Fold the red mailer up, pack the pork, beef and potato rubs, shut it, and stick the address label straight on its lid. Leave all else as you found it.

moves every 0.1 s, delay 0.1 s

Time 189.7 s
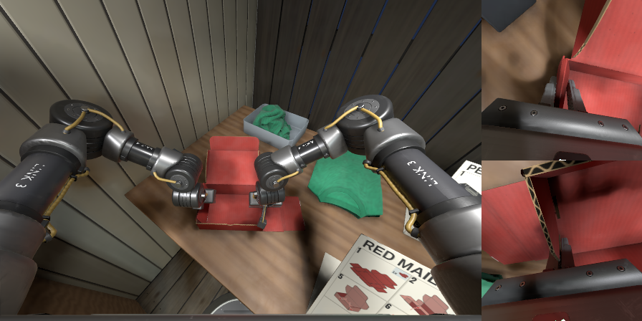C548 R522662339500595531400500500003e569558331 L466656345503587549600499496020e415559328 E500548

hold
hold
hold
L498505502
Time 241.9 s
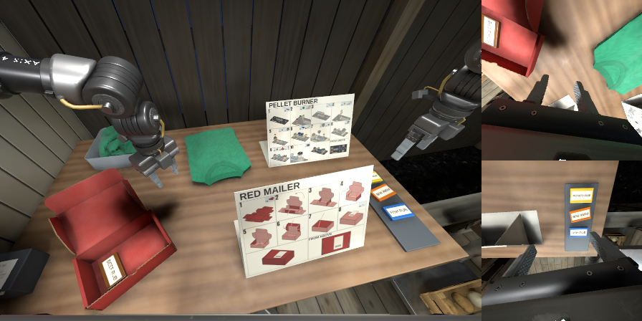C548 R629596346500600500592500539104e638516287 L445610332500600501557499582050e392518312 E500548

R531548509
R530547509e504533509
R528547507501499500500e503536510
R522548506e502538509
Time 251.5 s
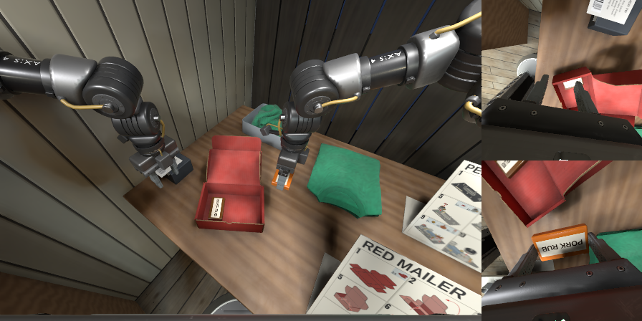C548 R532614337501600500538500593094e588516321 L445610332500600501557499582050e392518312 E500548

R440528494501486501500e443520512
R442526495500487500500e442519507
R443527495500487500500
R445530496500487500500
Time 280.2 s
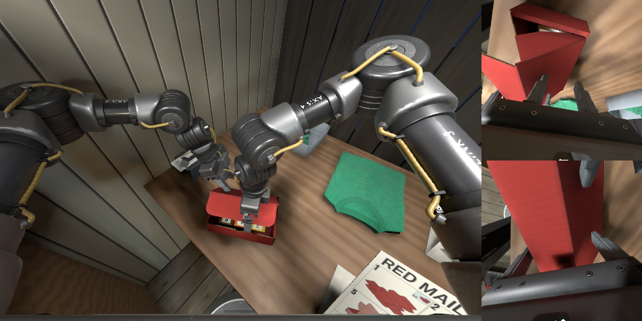C548 R509627314500600501521499598110e561531328 L493625339542591492521500598050e407547325 E500548

R499498491490500502500 L499508495
R499502493492500502500 L499508495
R498507494495500501500 L499505496
R498508495497500500500
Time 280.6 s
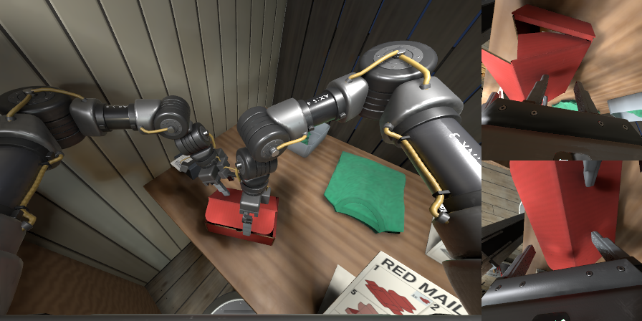C548 R508627311497599488521512597110e565533328 L492627336542591491521500598050e406550325 E500548

R499506497 L500497503
L502494510
L506500527500500502500
L509510544501500505500
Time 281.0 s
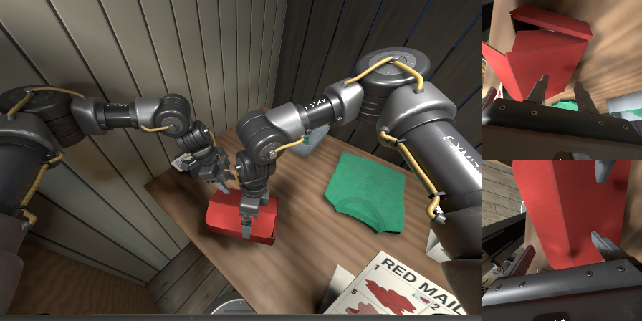C548 R508629310498599487521513597110e565536329 L492626339541591491521500598050e406549325 E500548

L510514551501500505500
L510516548501500505500
L514525533502500506500
R500500499 L521533516502500507500
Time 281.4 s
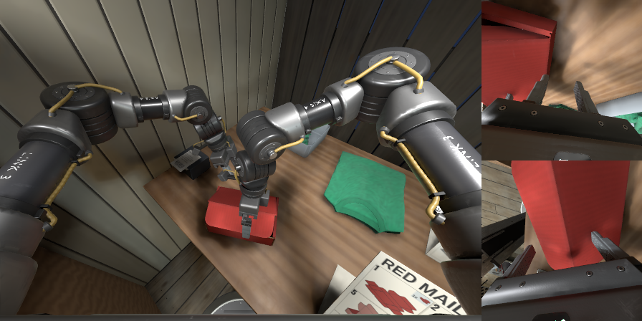C548 R508629310497599487521513597110e565536329 L496633359535593492521501598050e422549328 E500548

L526538500502500507500e545518502
L530537490502500506500e541517499
L534529484502500504500
L536518483
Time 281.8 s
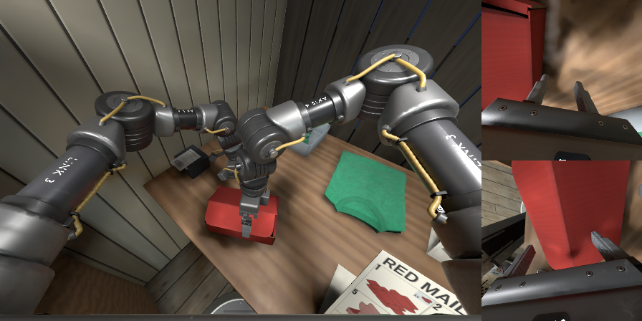C548 R508627310497599487521513597110e565535329 L508647358526596494521501598050e440555329 E500548

L527511487
L516505492
L506502497
hold
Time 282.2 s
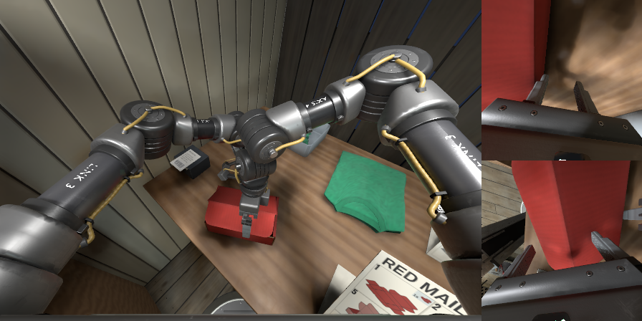C548 R508628310497599487521513597110e565535329 L517651354525597494521500598050e450560328 E500548

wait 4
R500501500
hold
hold
hold
R500501505500501501460 L500500495500501500500
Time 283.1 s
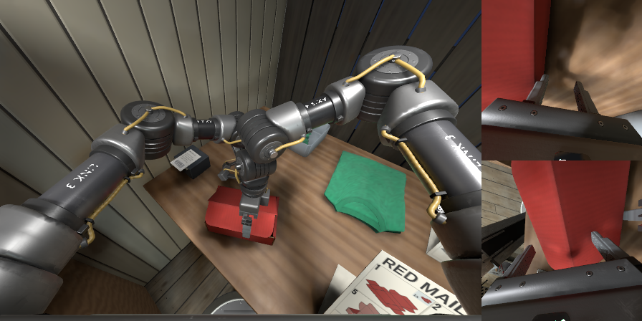C548 R508628310497599487521513597110e565535329 L517651354525597495521500598050e451560328 E500548

R501502510500502500460e503499500 L499500492
R502503513501501500460e501498499 L499500494500501500500
R502504512504500499460
R503504512507500498461
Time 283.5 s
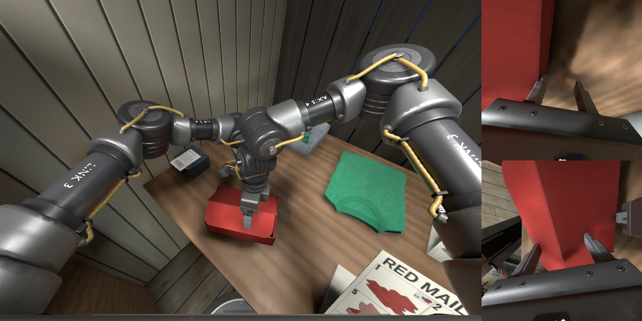C548 R509629314497599489522511597071e566534328 L517650352525597494522500597050e449559328 E500548

R503504511510500497500
R502505507514500497500
R500507501516500496500
R500509498517500496500
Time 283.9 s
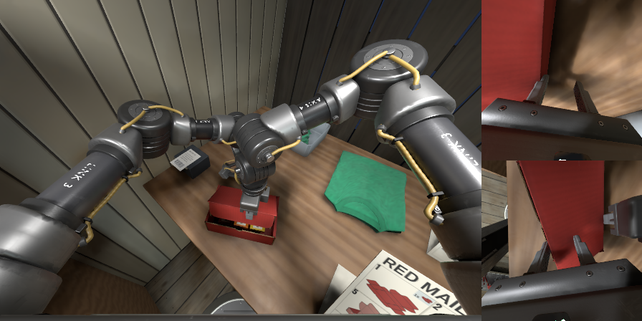C548 R509630317501600504522495597046e562533328 L517650352525597495522500597050e449559329 E500548

R499510498516500496500e459494493
R499512497515500497500e456492491
R500513497513501497500e457498490
R500513497508500498500
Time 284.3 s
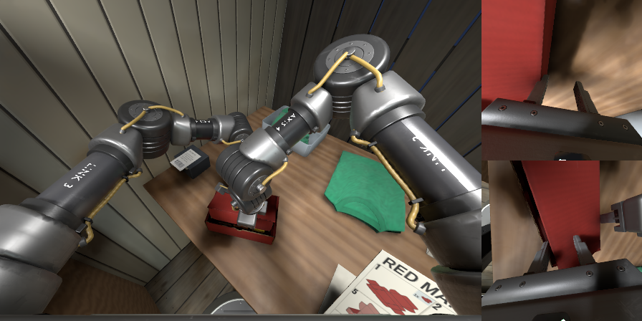C548 R509635315506596527522472593045e542531325 L517651352525597495522499597049e450560329 E500548

R500512497
R500508499
hold
R501501501500501500497
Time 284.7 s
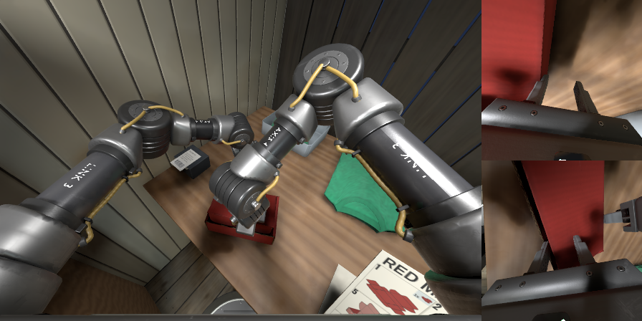C548 R508638314506595530521469593046e538534324 L517651352525597495522499597049e449559329 E500548

R501501502500501500496
R501501502500500500508
hold
R501501501
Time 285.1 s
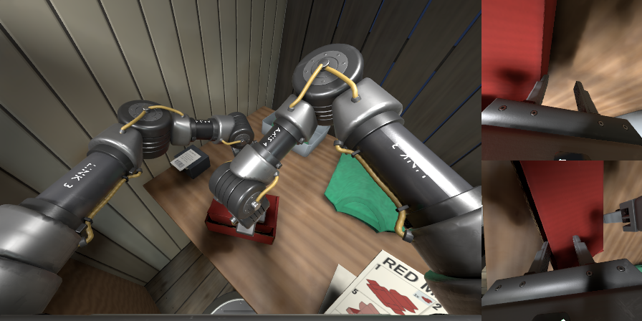C548 R508638314506595530522469593045e538534324 L517650352525597495522499597049e449559329 E500548

hold
hold
R500500500 L500500500500500500500
hold
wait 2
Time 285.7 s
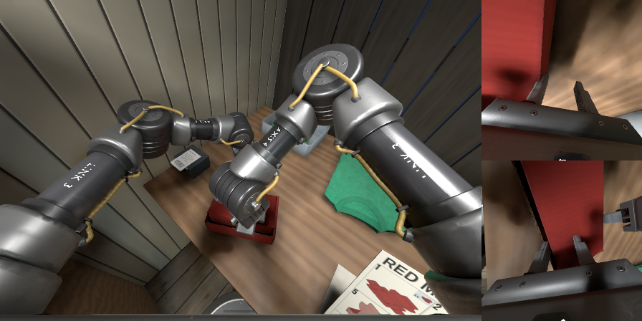C548 R508638314506595530522469593045e538534324 L517650352525597495522499597050e449559329 E500548

hold
R500501501 L500500499
R501501502 L500500498499500500500
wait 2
R500503497496501500538 L483485500499501500481
R498505491492500501500 L465470502
R497508488489500503500 L453466500502499500500
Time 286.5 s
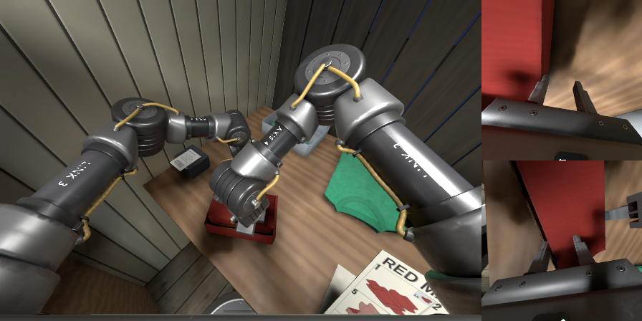C548 R508639312506597525522474594047e540535325 L510645352525597494523500597032e441555329 E500548

R495509485487500504500 L451473495505499501500
R497509490487500503500 L452480490507499501500e446481496
R499510494488500503500 L452485488508498501500
R500510498490500503500 L451487486509498501500
